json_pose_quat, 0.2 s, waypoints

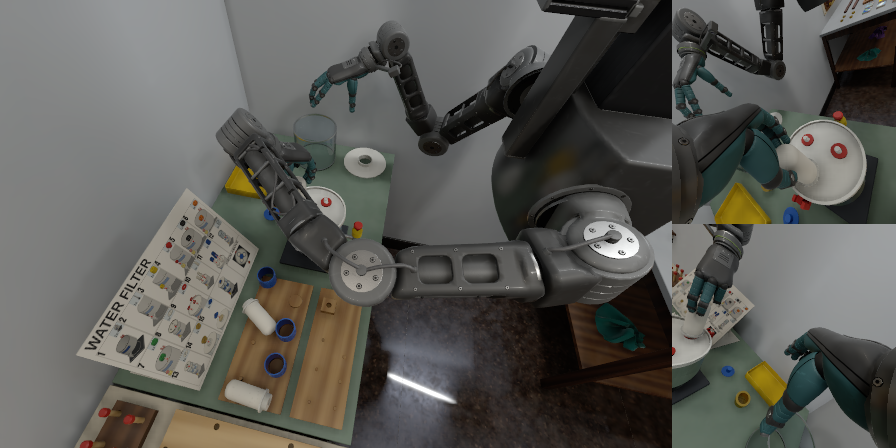R 509 -244 1114, 24 9 -97, 91 33 25, 96, tips 15 -12 123, 21 106 124, 4 106 125, -13 107 122. L 548 17 1058, -1 0 -100, 63 78 0, 42, tips 13 -18 124, 24 -74 125, 6 -75 125, -10 -42 57. Base. Camera 374 519 1638, 8 -56 -82, -98 -19 3
{"right": {"position": [0.509, -0.244, 1.114], "rotation": [0.072, 0.567, 0.814, 0.106], "gripper": 0.096, "thumb": [0.015, -0.012, 0.123], "index": [0.021, 0.106, 0.124], "middle": [0.004, 0.106, 0.125], "ring": [-0.013, 0.107, 0.122]}, "left": {"position": [0.548, 0.017, 1.058], "rotation": [0.004, -0.335, -0.942, 0.000], "gripper": 0.042, "thumb": [0.013, -0.018, 0.124], "index": [0.024, -0.074, 0.125], "middle": [0.006, -0.075, 0.125], "ring": [-0.010, -0.042, 0.057]}, "base": [0.000, 0.000, 0.000]}

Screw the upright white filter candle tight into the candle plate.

{"left": {"position": [0.548, 0.018, 1.057], "rotation": [0.002, -0.129, -0.992, -0.003], "gripper": 0.049, "thumb": [0.014, -0.016, 0.124], "index": [0.024, -0.078, 0.125], "middle": [0.006, -0.080, 0.126], "ring": [-0.010, -0.041, 0.057]}}
